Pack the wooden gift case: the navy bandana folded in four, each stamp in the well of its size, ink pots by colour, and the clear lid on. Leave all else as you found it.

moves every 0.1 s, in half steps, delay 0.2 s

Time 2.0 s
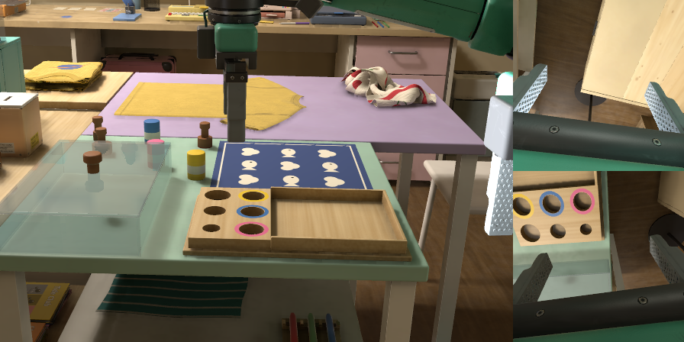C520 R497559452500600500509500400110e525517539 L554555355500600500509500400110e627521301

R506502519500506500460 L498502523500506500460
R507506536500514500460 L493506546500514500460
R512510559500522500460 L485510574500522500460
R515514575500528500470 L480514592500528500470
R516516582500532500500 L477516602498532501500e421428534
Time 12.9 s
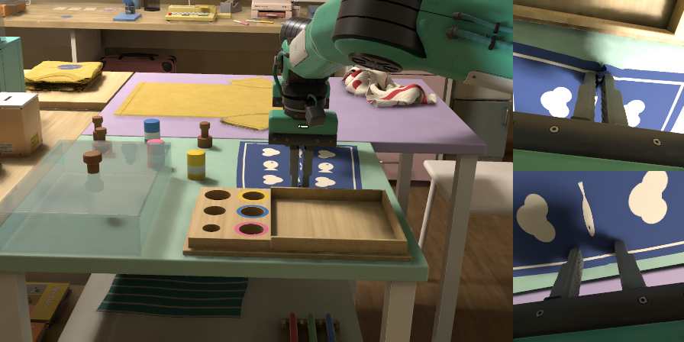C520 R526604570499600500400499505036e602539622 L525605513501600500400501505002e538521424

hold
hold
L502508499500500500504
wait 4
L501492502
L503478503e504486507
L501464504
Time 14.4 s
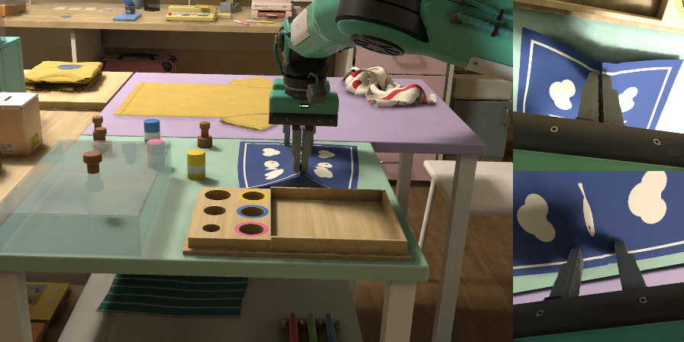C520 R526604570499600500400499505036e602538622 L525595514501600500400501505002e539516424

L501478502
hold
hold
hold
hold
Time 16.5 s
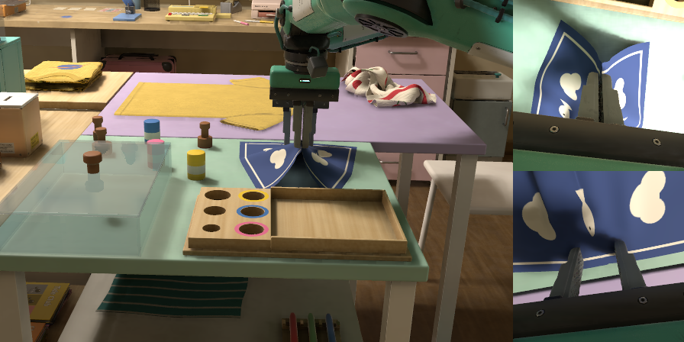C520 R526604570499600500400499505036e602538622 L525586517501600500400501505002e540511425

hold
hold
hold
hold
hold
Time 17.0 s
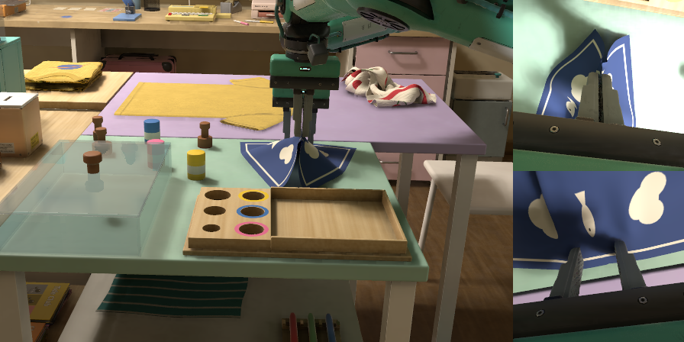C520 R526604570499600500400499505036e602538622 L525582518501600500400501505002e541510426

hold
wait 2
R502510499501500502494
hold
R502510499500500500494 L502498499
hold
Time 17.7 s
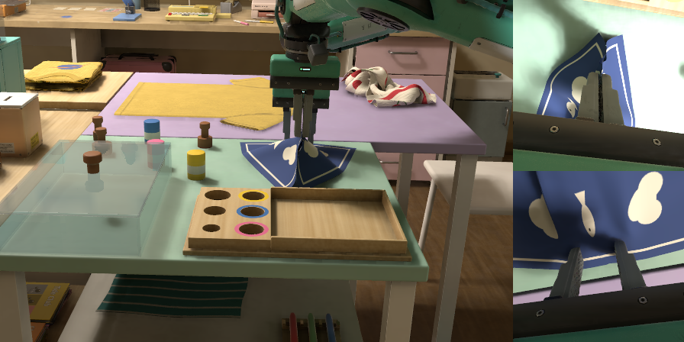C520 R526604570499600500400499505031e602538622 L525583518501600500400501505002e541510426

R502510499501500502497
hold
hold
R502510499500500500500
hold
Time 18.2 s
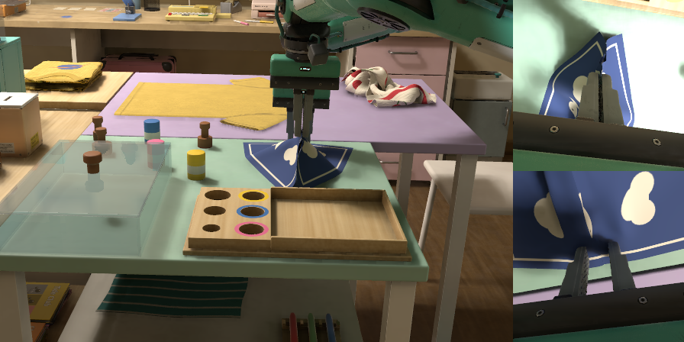C520 R526604570499600501400499505023e602538622 L525582518501600500400501505002e541510426

hold
R502510499501500502494
hold
R502510499500500500500
R500510500500500500494
hold
R503510500501500502496
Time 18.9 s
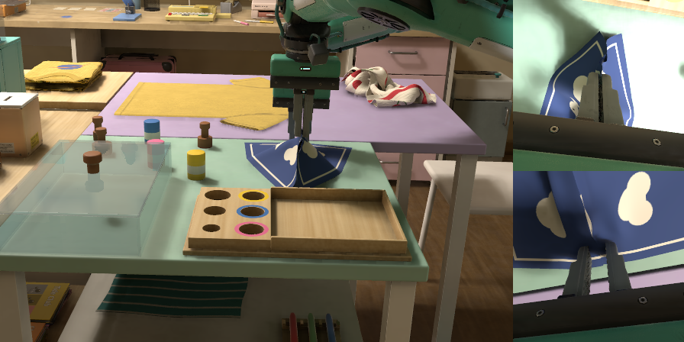C520 R526604570499600500400499505017e602538622 L525582518501600500400501505002e541510426

hold
R503510500500500500497
hold
hold
hold
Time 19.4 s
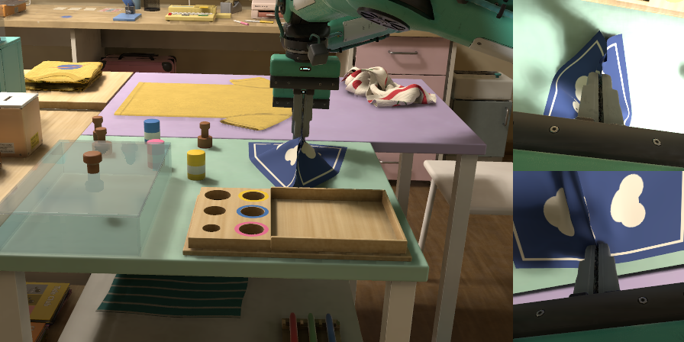C520 R526604570499600500400499504002e602538622 L525582518501600500400501505002e541510426

R503510500502502499497
hold
R503510500501500502500
R503510500501500502504
hold
R503504500 L502498499
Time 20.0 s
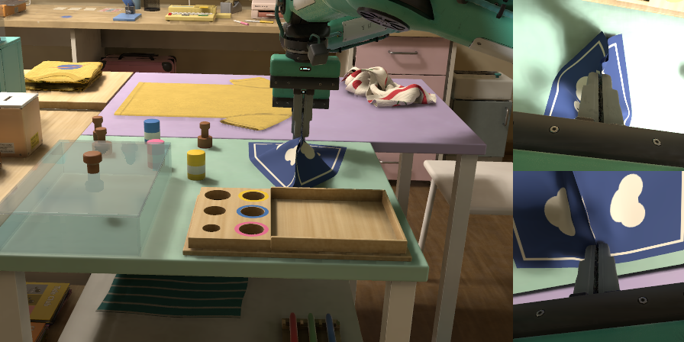C520 R526604570499600500400499505002e602538622 L525582518501600500400501505002e541510426

R503486500 L502494499
R499460498 L499488498
R488428495 L491478492
R472410490 L477472486
R451412484e446480486 L457470481e502492496
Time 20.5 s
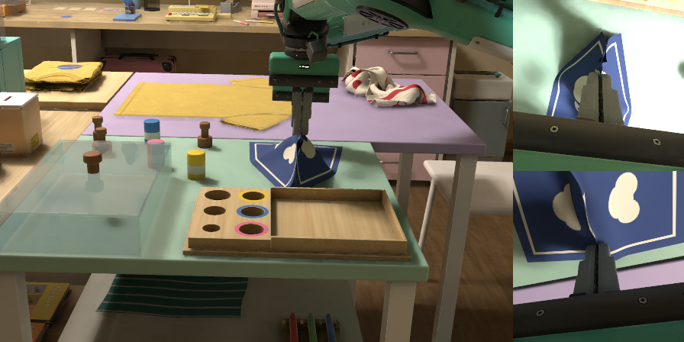C520 R526599570499600501400499505002e602538622 L524581518501600500400501505002e541509426

R432418480 L442468476
R427424474 L437466467
R432430464500498500500 L441468456
R447440445500496500500 L455474433500498503500
R463454434500496500500 L467480417500496503500e492484436
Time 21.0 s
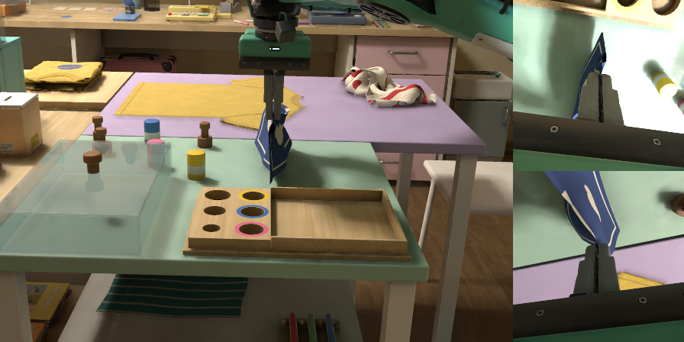C520 R510578565499600501400499505002e588533618 L511573512501600500400501505002e541508423

R481470439500496500500 L482486425498496501500e497484442
R493482458 L494492447498496501500e497494460
R499494480 L502498475e499500480
hold
hold
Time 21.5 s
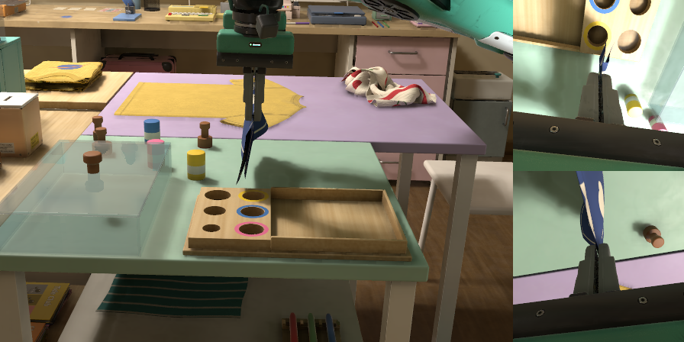C520 R503569552500600501400500502002e573529611 L504570495499600500400499502002e539504409

hold
hold
hold
hold
hold
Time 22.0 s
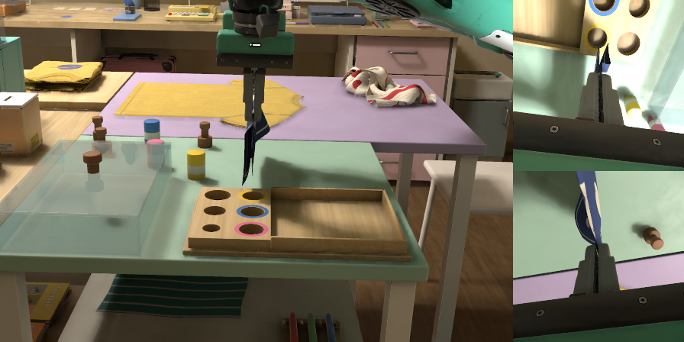C520 R503569552500600500400500502002e572529610 L504570495500600500400500502002e539504408

hold
hold
hold
R523498499 L521498497
R547498499 L546498497
R575498498 L574496499e505482485
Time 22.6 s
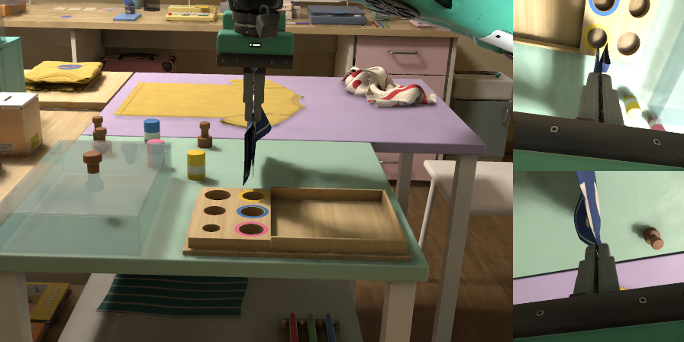C520 R503569552500600500400500502002e572529610 L504570495500600500400500502002e539504408

R594498498 L595496499e510474484
R604498497 L605496499e509476486
R606500497 L606498500e509480489
R606500497 L605498499e509480495
R606500497 L606498500500502497500e510478499
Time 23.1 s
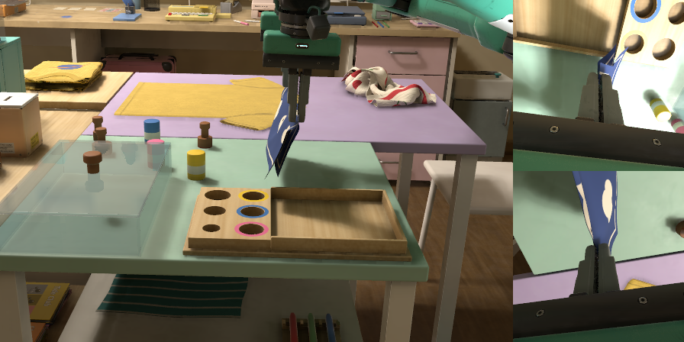C520 R522569552499600500400499502002e585531617 L524569495499600500400499502002e541498404

R609500498 L608496502e511476506
R602504498 L601502500e509482511
R567530497 L565518499e502498511
R521556497 L520536499e492516509
R476566500 L475548498e486530505
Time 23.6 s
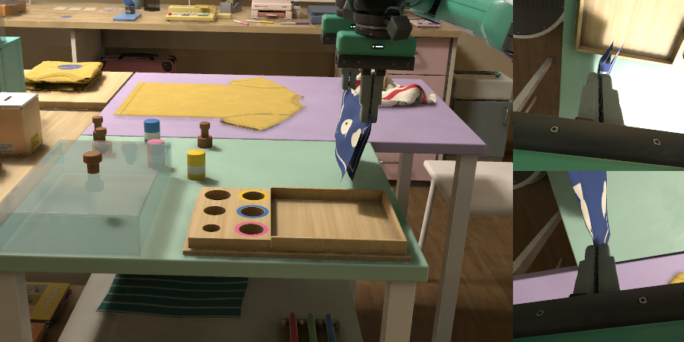C520 R550570551499600500400499502002e604535623 L551569495499600500400499503002e544492404

R449560499 L449552499e483536502
R438556499 L438550499e483540502
R435554498 L435548498e483540502
R436552500 L435546498e484540503
R435552501 L432546498e485540508
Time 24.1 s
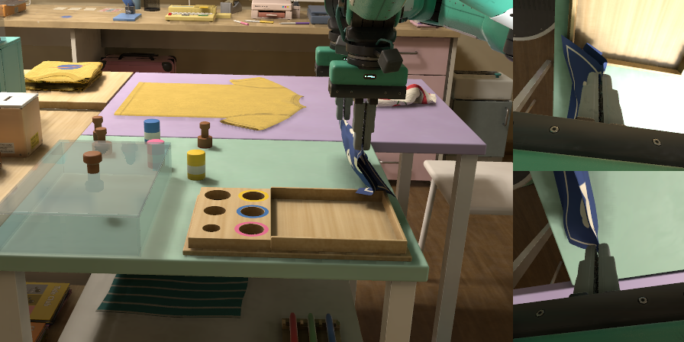C520 R544586551501600500400501502002e602536622 L545581495501600500400501502002e541499405

R436550500 L435546498
R439546500 L441544499
R452536500 L453534498
R467524499501500502520 L468520496500500503520
R485510498 L485508498
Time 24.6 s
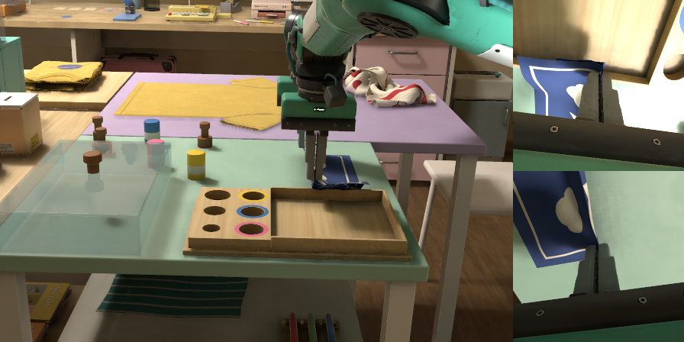C520 R526600552500600500400500502002e589537619 L527594496501600500400501503002e537510406

hold
hold
hold
hold
hold
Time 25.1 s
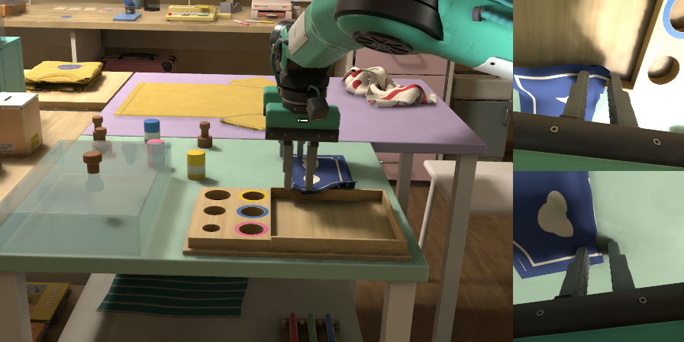C520 R522603552500600501400500502022e586538617 L523597495500600500400500503022e537513407

R494482500 L494484500
R489462499 L489466499502498499500
R493436501500496500500 L493444495503492497500e506476489
R503422503500490500513 L503432492508484493512e507470478
R514436509500480500500 L517450486515466487500e503486455
R520466517500470500500 L523480477521450479500e496512435
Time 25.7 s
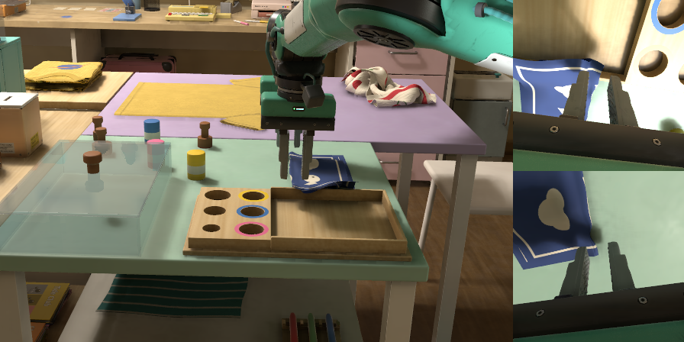C520 R520597552500600501400500501022e585536617 L521591495501600500400501500022e537510406

R523482520499466498500 L523496475526442475500e495524425
R524484521499464498500 L521496476526440475500e500524421
R524484521500464500500 L523496477526440475500e504524419
R524484521501464502500 L523496477526440475500e508520421
R523484520500464500500 L520496477526440475500
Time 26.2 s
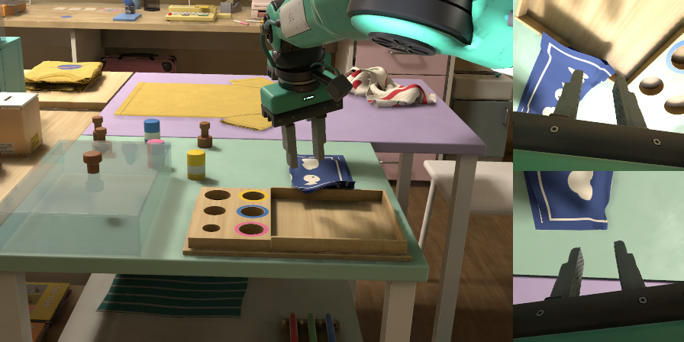C520 R524587557500600500403500475035e592535620 L525584490514597522411522460034e538510388

R523486520502464499500 L519496476526440475500
R523486520502464499500 L517494477526440475500
R523484520500464500500 L516494476526442475500e525504431
R523484523500466500500 L516494476526442475500
R521486521500466500500 L516492476524444476500
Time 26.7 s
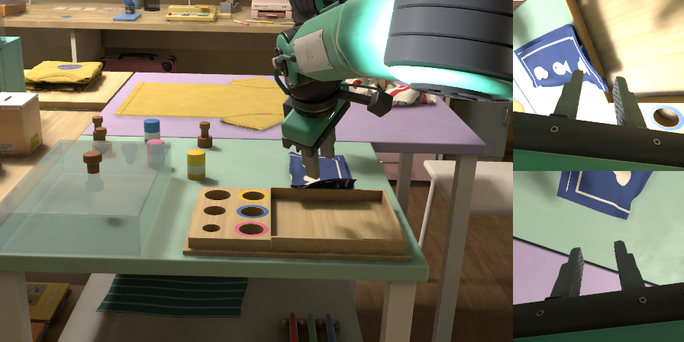C520 R530583562500600500417500444035e600536622 L530583484514585552452551429034e542514367

R517488514500472500500 L511494480518456481500
R514490509500482500500 L508496485512470487500
R508494506500492500500 L505498493506484492500
hold
L502498499
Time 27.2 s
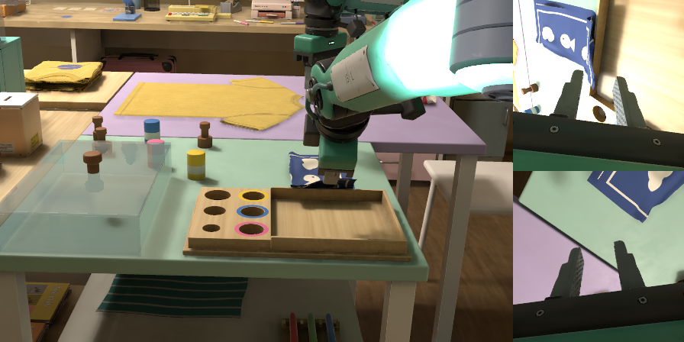C520 R535580567499600500435500424035e608537623 L533582479502572570496570428034e549511354

hold
L503500500
L501510510
L497520524e482502534
L493530541
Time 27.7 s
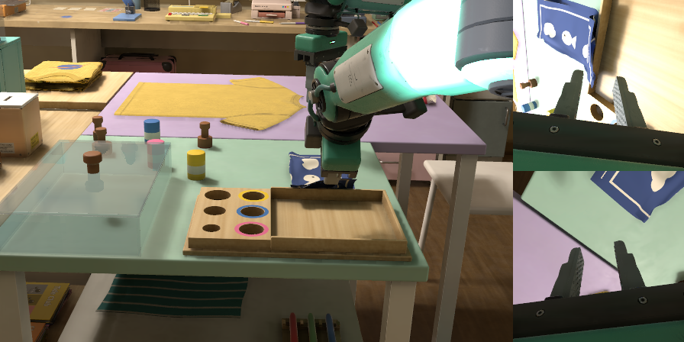C520 R535580568500600500435500424035e608537623 L533582479502571570498570429034e549510354

L491536550501498502500
L496538544
L499528533
L500524524
L501524523
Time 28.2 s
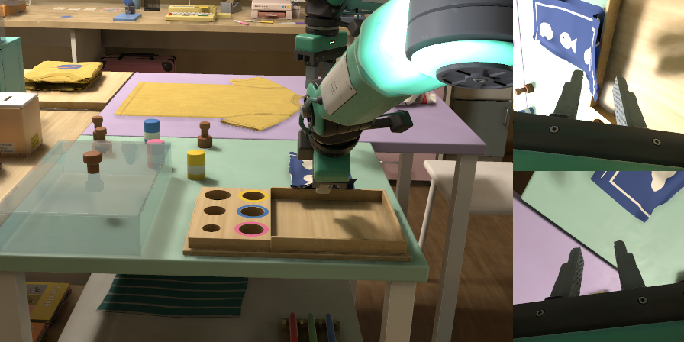C520 R535580568500600500435500424035e608537623 L531590489501571571499571429034e543511366

L501522520
L502520517
L502512511
hold
L502500499
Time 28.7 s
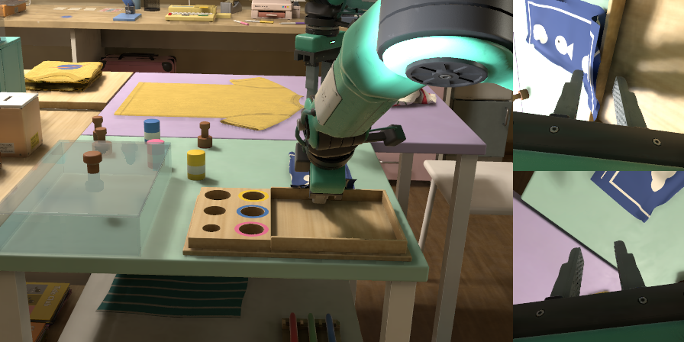C520 R535580568500600500435500424035e608537623 L531597496501571571499571429034e540513375

hold
L502498499500500500494
hold
hold
L503498500500500500494
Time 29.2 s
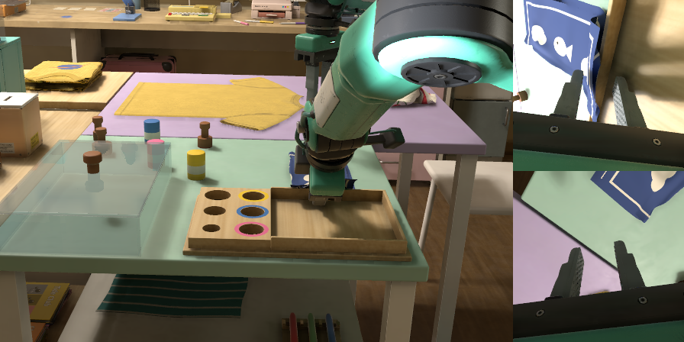C520 R535580568500600500435500424035e608537623 L531598496501571571499571429028e539513376

hold
L502498499500500500494
Le500500500
L503498497501500502494
R502498499
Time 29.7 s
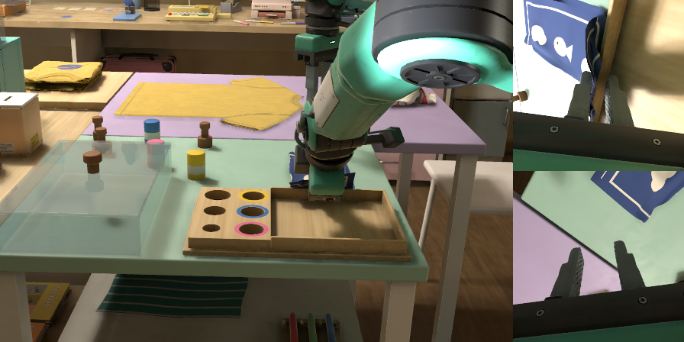C520 R535580568500600500435500424035e608537623 L531598497501571571499571429016e539513376

L503500500500500500497
L502500499
L502502496500500500497
hold
hold
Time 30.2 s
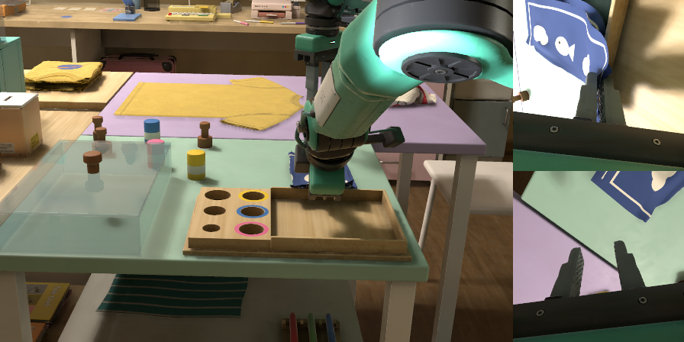C520 R535580568500600500435500424035e608537623 L531597497501570571498571430002e540512376

hold
hold
L503494479497500500504
L503480460494500500500
L503462442492500499500
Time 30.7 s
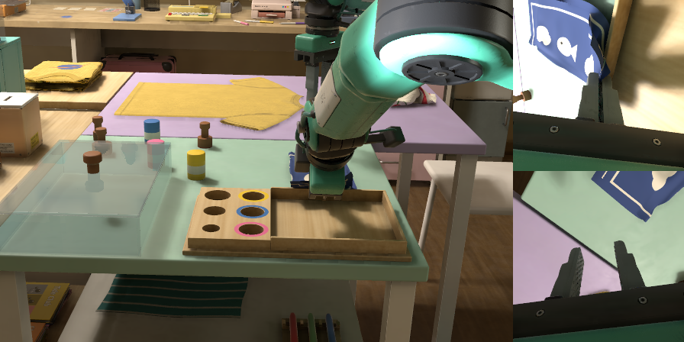C520 R535580568500600500435500424035e608537623 L531597497501570572498572430002e540513376

L503450434490500501500
L502450426484500500500e532472440
L501454425480500499500e535462449
L501456425477500498500
L502456424476500500500
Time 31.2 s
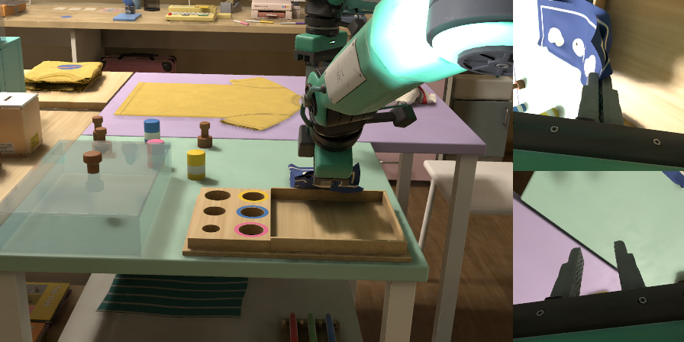C520 R535580567500600500435500424035e608537623 L531587480501577564499564423002e546508362

L502454424476500500500
L501454422476500500500
L501456422476500500500e539462471
L502458426476500500500e537462476
L501464438482502500500e531472481
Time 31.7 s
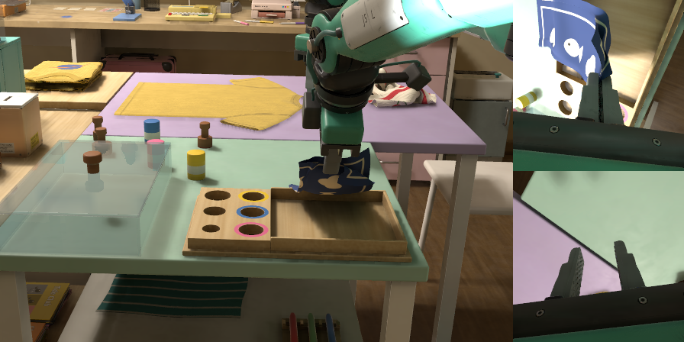C520 R535580568500600500435500424035e608537623 L530575460501589546499546411002e556497350

L500474455486500499500e521482487
L500486476492500499500
L501494492
hold
hold
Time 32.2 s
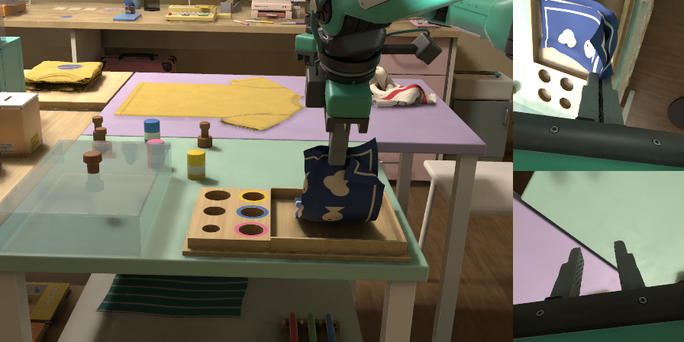C520 R535580568500600500435500424035e608537623 L530568448501594534498534406002e564490345

hold
hold
hold
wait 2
L503508513487500501500
L505520530472500501500
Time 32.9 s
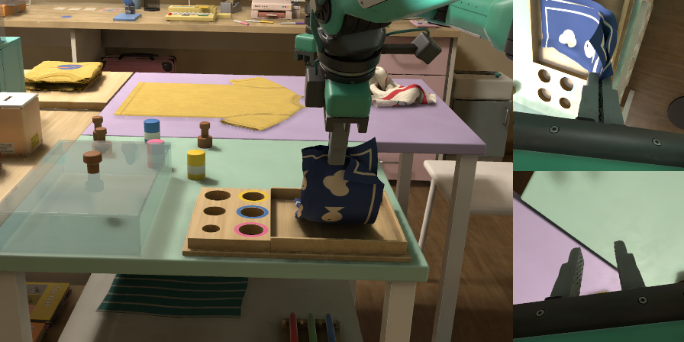C520 R535580568500600500435500424035e608537623 L530568448501594534498534406002e564490345

L506530553456500501500
L507536566449500502500e454452675
L505540573449500502500e461466693
L502540572452500502500e469490686
L502542570459500501500e476512670
